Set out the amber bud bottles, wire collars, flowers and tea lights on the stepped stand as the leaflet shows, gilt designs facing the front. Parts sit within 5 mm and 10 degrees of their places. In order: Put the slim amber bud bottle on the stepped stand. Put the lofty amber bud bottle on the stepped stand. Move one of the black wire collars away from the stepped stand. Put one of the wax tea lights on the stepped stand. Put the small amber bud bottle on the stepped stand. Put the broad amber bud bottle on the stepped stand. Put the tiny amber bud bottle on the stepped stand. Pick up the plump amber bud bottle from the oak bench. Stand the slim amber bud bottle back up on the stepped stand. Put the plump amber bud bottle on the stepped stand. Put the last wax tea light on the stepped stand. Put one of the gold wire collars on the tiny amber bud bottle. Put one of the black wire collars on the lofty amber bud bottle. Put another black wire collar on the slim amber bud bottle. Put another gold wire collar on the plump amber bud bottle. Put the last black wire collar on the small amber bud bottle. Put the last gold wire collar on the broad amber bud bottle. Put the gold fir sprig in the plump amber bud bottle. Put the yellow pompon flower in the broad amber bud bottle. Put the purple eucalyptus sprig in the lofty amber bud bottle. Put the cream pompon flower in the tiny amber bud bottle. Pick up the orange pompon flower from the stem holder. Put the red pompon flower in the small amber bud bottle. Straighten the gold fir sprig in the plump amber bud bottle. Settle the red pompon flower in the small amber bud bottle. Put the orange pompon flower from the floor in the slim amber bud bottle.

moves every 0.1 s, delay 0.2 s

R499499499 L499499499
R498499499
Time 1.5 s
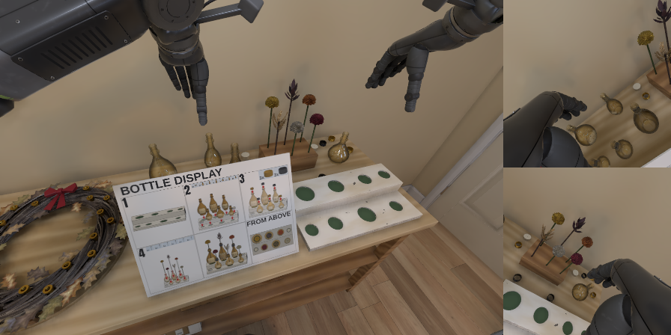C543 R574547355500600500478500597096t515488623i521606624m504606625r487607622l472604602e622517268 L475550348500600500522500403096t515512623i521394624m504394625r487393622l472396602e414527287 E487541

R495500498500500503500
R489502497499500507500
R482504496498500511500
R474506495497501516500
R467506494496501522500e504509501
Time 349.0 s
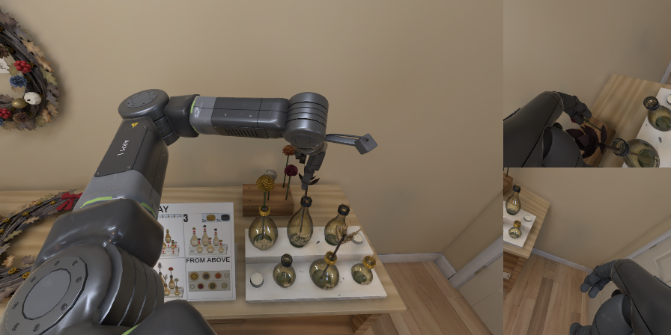C537 R634558223500600500530500595043t515518624i524576626m507576625r490540566l479539560e608553139 L539585352499600504453503412068t515496625i524412626m506413626r491460566l479461559e450545347 E543537

Lt500497500m500505500
Lt500497500i500504500m500505500
Lt500497500i500504500m500506500
Lt500497500i500505500m500506500
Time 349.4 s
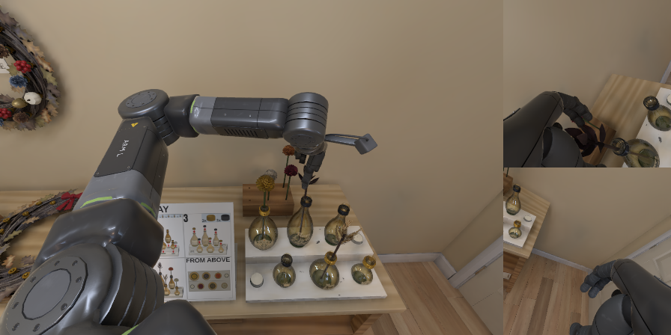C537 R634558223500600500530500595043t515518624i524576626m507576625r490540566l479539560e608553139 L539585352499600504453503412060t515493625i524417626m506419626r491460566l479461559e450545347 E543537

Lt500497500i500505500m500506500
Lt500496500i500505500m500506500
Lt500496500i500506500m500506500
Lt500496500i500506500m500506500
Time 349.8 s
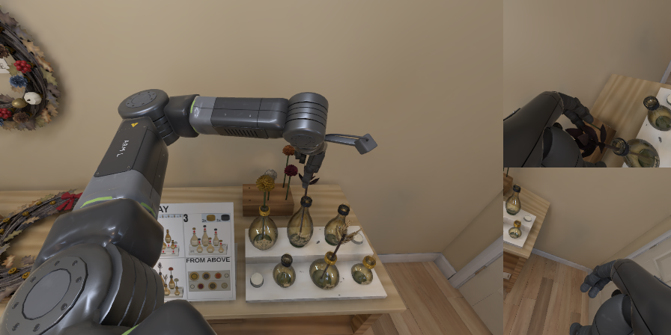C537 R634558223500600500530500595043t515518624i524576626m507576625r490540566l479539560e608553139 L539585352499600504453503412050t515489625i524422626m506426626r491460566l479461559e450545347 E543537

Lt500495500i500506500m500506500
Lt500495500i500506500m500506500
Lt500494500i500506500m500506500
Lt500499500i500507500m500506500
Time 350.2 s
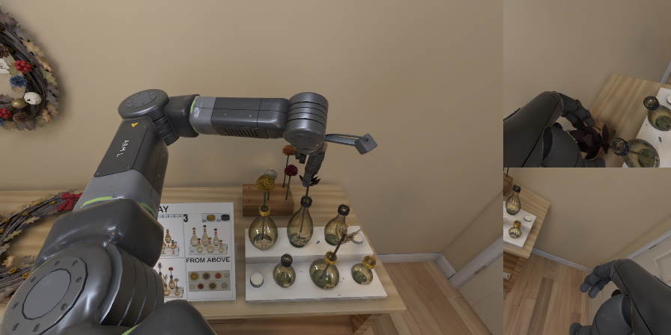C537 R634558223500600500530500595043t515518624i524576626m507576625r490540566l479539560e608553139 L539585352499600504453503412038t515484625i524429626m506434626r491460566l479461559e450545347 E543537

Lt500495499i500502499m500502499
Lr499500498l500500498
hold
Lr500500497l500500498
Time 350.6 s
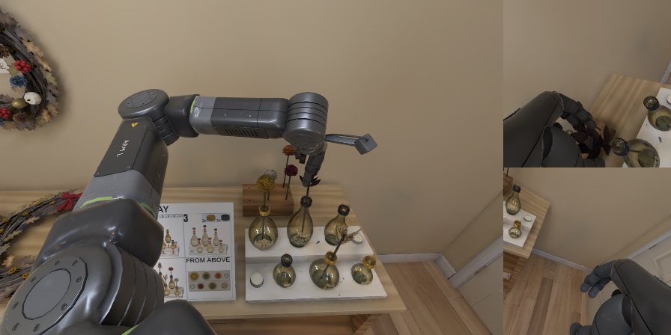C537 R634558223500600500530500595043t515518624i524576626m507576625r490540566l479539560e608553139 L539585352499600504453503412034t515484625i524433626m506437626r491460566l479461559e450545347 E543537

hold
hold
L499496500
L499494500
hold
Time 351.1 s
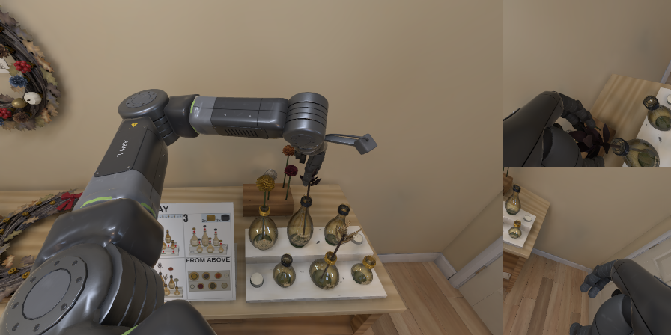C537 R634558223500600500530500595043t515518624i524576626m507576625r490540566l479539560e608553139 L539585352499600504453503412034t515483624i524431625m506435626r490460563l479461557e450545347 E543537

L499498501
L499499501
hold
hold
L499499500
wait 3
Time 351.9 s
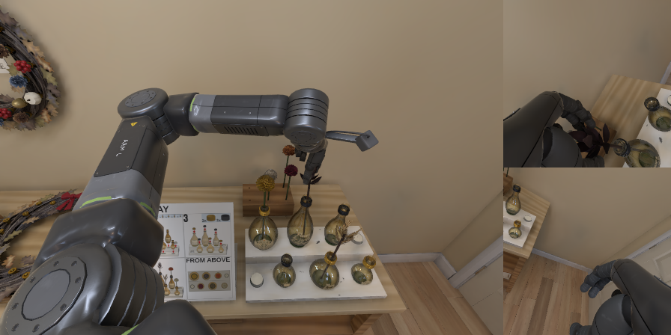C537 R634558223500600500530500595043t515518624i524576626m507576625r490540566l479539560e608553139 L538584352499600504453503412034t515483624i524431625m506435626r490460563l479461557e450545347 E543537

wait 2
L500500501499500501500
L501500501499500502500
L501500502499500502500
L501500502499500503500
L501500502498500503500t501496500i499502500m500503499r500499499l500500499
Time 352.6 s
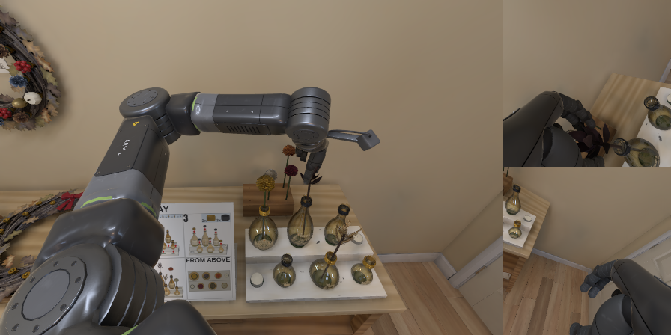C537 R634558223500600500530500595043t515518624i524576626m507576625r490540566l479539560e608553139 L539584352497600503453502412034t515483624i524431625m506435626r490460563l479461557e451544347 E543537

L501500502499500503500
L501500502499500503500
hold
L500500501499500502500
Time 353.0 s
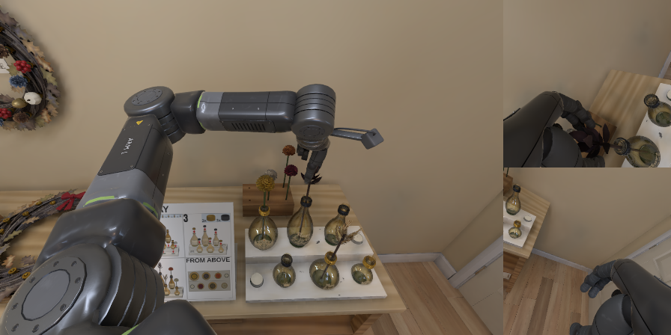C537 R634558223500600500530500595043t515518624i524576626m507576625r490540566l479539560e608553139 L539584353493600502453498412034t516483625i524431626m506436626r491459562l479461556e453544347 E543537

hold
L499499500500500500500
L499499500
hold
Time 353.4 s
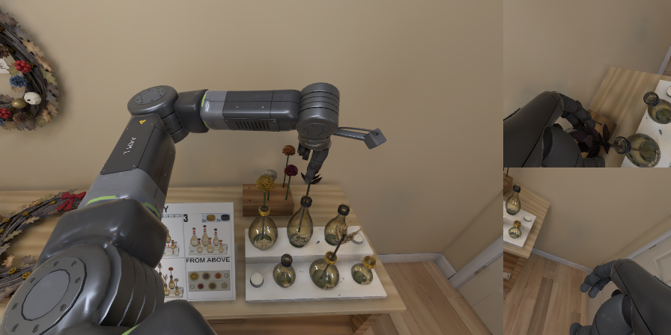C537 R634558223500600500530500595043t515518624i524576626m507576625r490540566l479539560e608553139 L540585353491600501453496412034t516483625i523431626m506436626r491459562l479461556e455543348 E543537

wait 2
L499500499
hold
L499500499
L499502500
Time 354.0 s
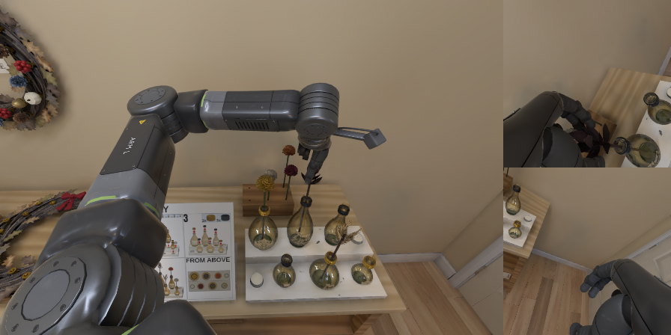C537 R634558223500600500530500595043t515518624i524576626m507576625r490540566l479539560e608553139 L540585353491600501453497412034t516483625i523431626m506436626r491459562l479461556e455543348 E543537

L499504500
L498503501
hold
L498500502499500499500
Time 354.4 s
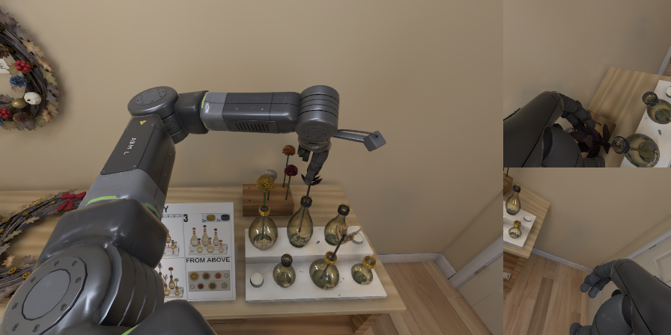C537 R634558223500600500530500595043t515518624i524576626m507576625r490540566l479539560e608553139 L540586353491600501453497412034t516483625i523431626m506436626r491459562l479461556e455544348 E543537

hold
hold
Lt499496499m500502499
hold
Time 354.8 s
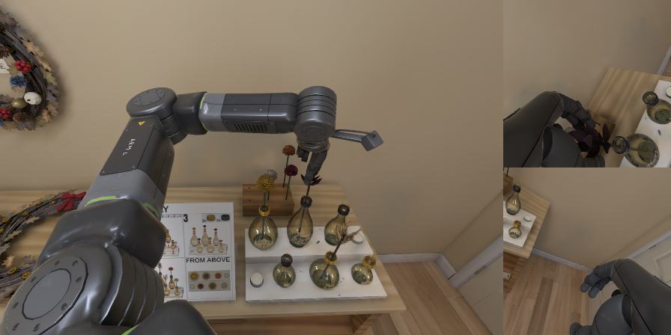C537 R634558223500600500530500595043t515518624i524576626m507576625r490540566l479539560e608553139 L539586353492600500453496412034t516482625i523432626m506436626r491459562l479461556e454544348 E543537

hold
Lt500497500m500501500
L499499500t500499500i500501500
Lt500501500i500499500m500499500
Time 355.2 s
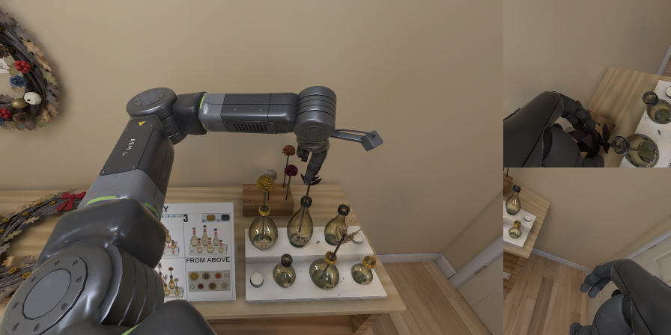C537 R634558223500600500530500595043t515518624i524576626m507576625r490540566l479539560e608553139 L539586353492600500453496412034t515482624i523432626m506436625r491459562l479461556e454544348 E543537

Lt500501500i500498500m500499500
Lt500502500i500497500m500498500
Lt500503500i500497500m500497500
Lt500506500i500493500m500493500r500500501l500500501
Lt500510500i500488500m500483500r500500502l500500502
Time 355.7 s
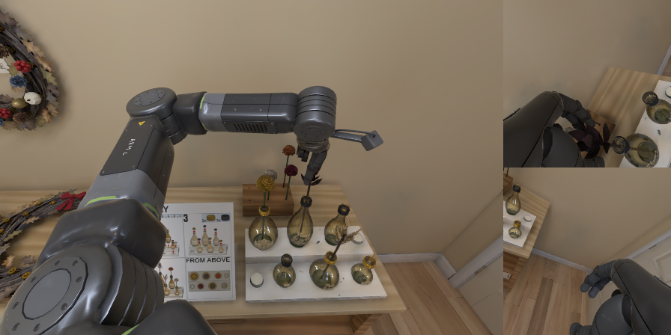C537 R634558223500600500530500595043t515518624i524576626m507576625r490540566l479539560e608553139 L539586353492600500453496412037t515484624i523430626m506434626r491459562l479461556e454544348 E543537

Lt500513500i500484500m500480500
Lt500511500i500486500m500482500r500500502l500500502
Lt500506500
Lt501500500r500500502
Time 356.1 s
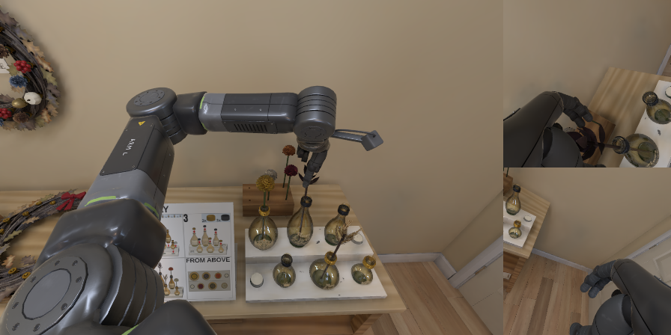C537 R634558223500600500530500595043t515518624i524576626m507576625r490540566l479539560e608553139 L539586353492600500453496412065t515495624i524415626m506416626r491459564l478461558e454544348 E543537

Lt500498500r500501501
Ll501500501
hold
hold
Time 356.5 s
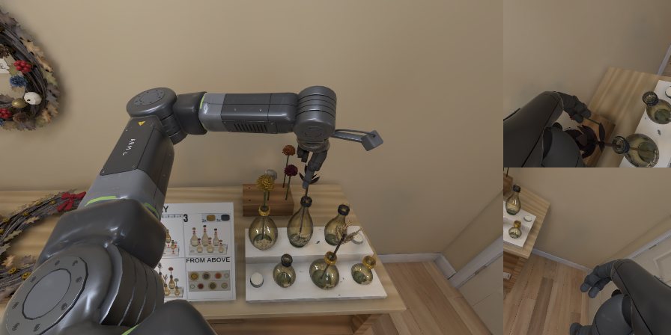C537 R634558223500600500530500595043t515518624i524576626m507576625r490540566l479539560e608553139 L539586353492600500453496412073t515498624i524410626m507409626r491460566l478461559e454544348 E543537

hold
hold
L498498500
Lt500497500i500501500m500503500
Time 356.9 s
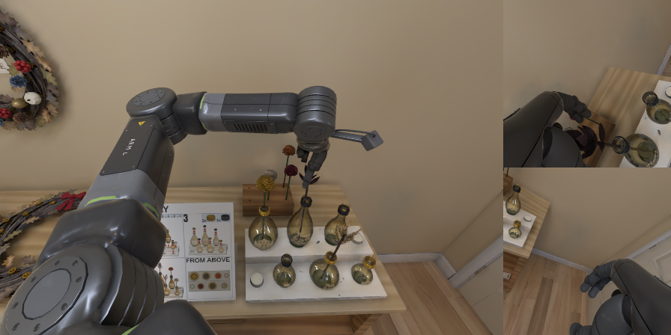C537 R634558223500600500530500595043t515518624i524576626m507576625r490540566l479539560e608553139 L539586353492600500453496412073t515497624i524410626m507409626r491460566l479461560e454544348 E543537

L498498500t500495500i500503500m500505500
hold
Lt500495500i500503500m500505500
Lt500496500i500503500m500505500
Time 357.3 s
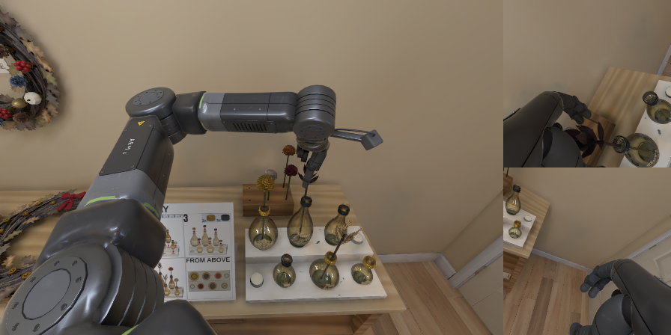C537 R634558223500600500530500595043t515518624i524576626m507576625r490540566l479539560e608553139 L539586353492600500453496412067t515494624i523411626m506413626r491460566l479461560e454544348 E543537

Lt500496500i500503500m500505500
Lt500496500i500504500m500505500
Lt500496500i500504500m500506500
Lt500496500i500504500m500506500
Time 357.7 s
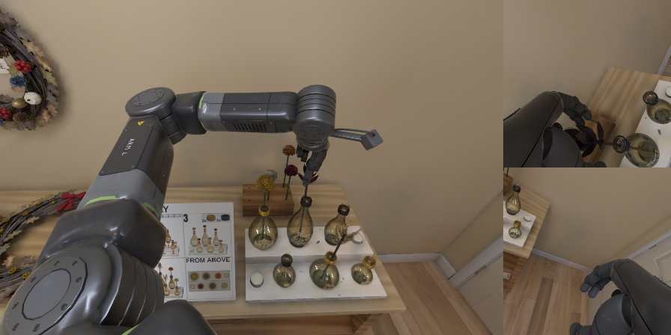C537 R634558223500600500530500595043t515518624i524576626m507576625r490540566l479539560e608553139 L539585353492600500453496412058t515489624i523415626m506418626r491460566l479461560e454544348 E543537

Lt500496500i500504500m500506500
Lt500496500i500505500m500506500
Lt500496500i500505500m500506500
Lt500496500i500505500m500506500
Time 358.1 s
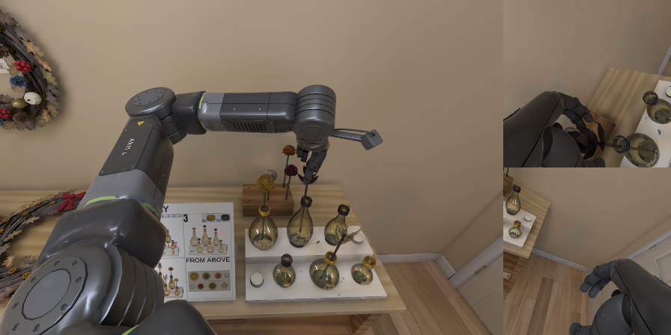C537 R634558223500600500530500595043t515518624i524576626m507576625r490540566l479539560e608553139 L539585353492600500453496412047t515485624i523420626m506426626r491460566l479461560e454544348 E543537

Lt500496500i500506500m500506500
Lt500501500i500506500m500501499
Li500506500
Lt500497500i500502500m500503499
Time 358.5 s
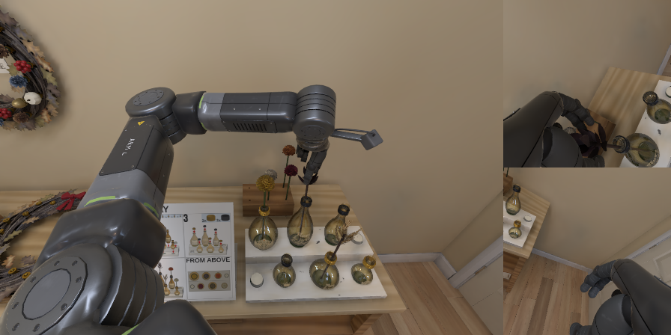C537 R634558223500600500530500595043t515518624i524576626m507576625r490540566l479539560e608553139 L539586353492600500453496412039t515482625i523426626m506431626r491460566l479461560e454544348 E543537

Lt500494499i500501499m500504499r499500499l500500498
Lr499499498
Ll500500497
Lr500499498
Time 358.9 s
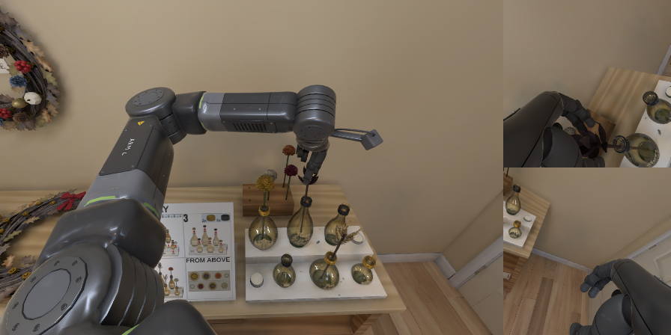C537 R634558223500600500530500595043t515518624i524576626m507576625r490540566l479539560e608553139 L539586353492600500453496412038t515483625i524428626m506432625r490460565l479461559e454544348 E543537

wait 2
L499496501
L499494501
L499494500
hold
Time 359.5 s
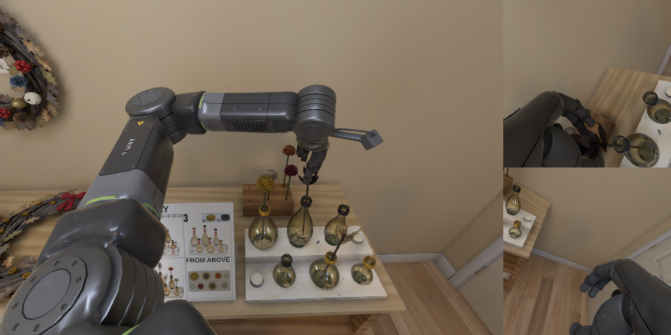C537 R634558223500600500530500595043t515518624i524576626m507576625r490540566l479539560e608553139 L539585353492600500453496412037t515483624i524428625m507432625r490459563l479461557e454544348 E543537

hold
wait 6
L499500500500500501500
L500500500501500502500
L501500500501500502500
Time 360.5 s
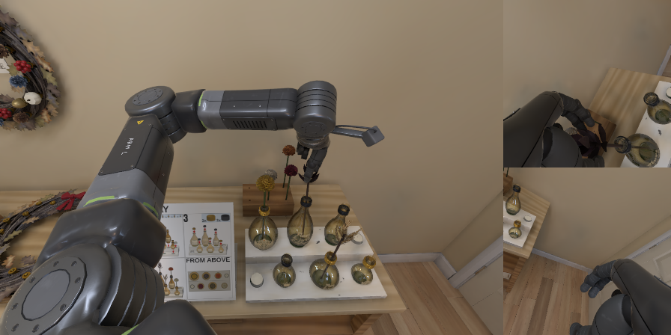C537 R634558223500600500530500595043t515518624i524576626m507576625r490540566l479539560e608553139 L539584353492600500453496412037t515483624i524428625m507432625r490459563l479461557e454544347 E543537

L502500500501500503500
L502501500501500503500
L502501500501500503500
L501500500
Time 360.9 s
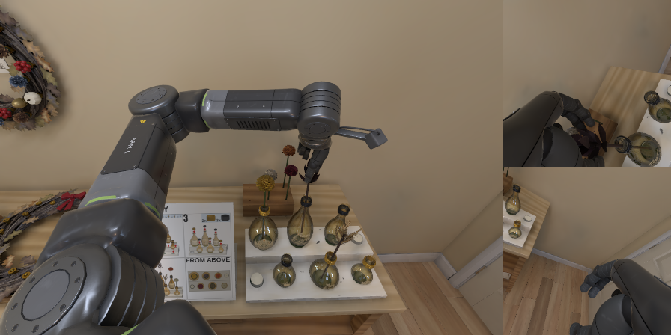C537 R634558223500600500530500595043t515518624i524576626m507576625r490540566l479539560e608553139 L540584353489599501453496412037t515483624i524428625m507432625r490459563l479461557e456543348 E543537

L500500500500500502500
hold
hold
hold
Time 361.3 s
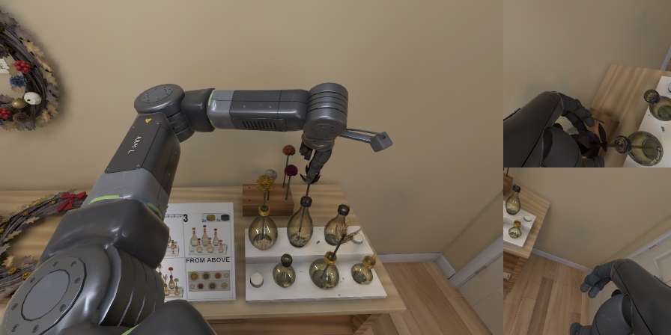C537 R634558223500600500530500595043t515518624i524576626m507576625r490540566l479539560e608553139 L540585353485599502453495412037t515483624i524428625m507432625r490459563l479461557e458543348 E543537

L499499500
L500499500t501496500m500504499r500500499
hold
L500500501
L499502501
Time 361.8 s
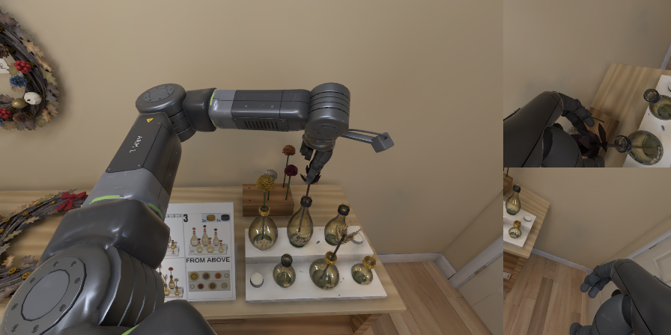C537 R634558223500600500530500595043t515518624i524576626m507576625r490540566l479539560e608553139 L541585353485599502453494412038t516483624i524428625m507432625r490459563l479461557e459542348 E543537

L499504500e499499500
L498502499e498499500
L497500499501500499500e496499500
Le497500500
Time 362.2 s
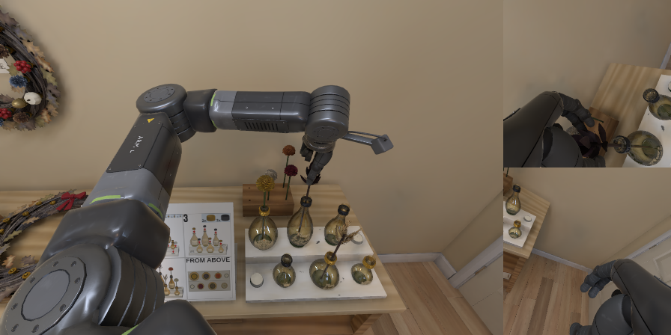C537 R634558223500600500530500595043t515518624i524576626m507576625r490540566l479539560e608553139 L541586353485599502453494412037t516483625i524428625m507433625r490459562l479461556e459543348 E543537

hold
L499499500
hold
hold
L499497500499500500500
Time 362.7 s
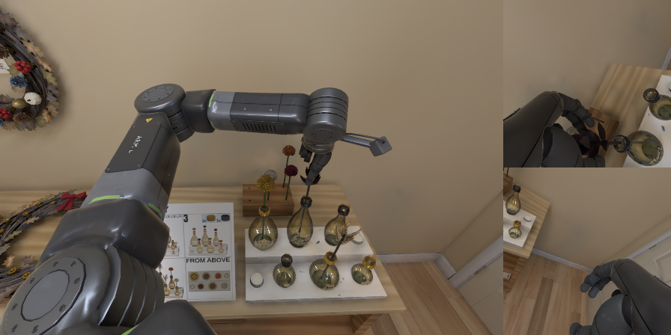C537 R634558223500600500530500595043t515518624i524576626m507576625r490540566l479539560e608553139 L540586353485599503453496412037t516482625i524429625m507433625r490459562l479461556e458542348 E543537

L499495500
L499496501498500501500
L499498501497499501500
L499499501497499501500
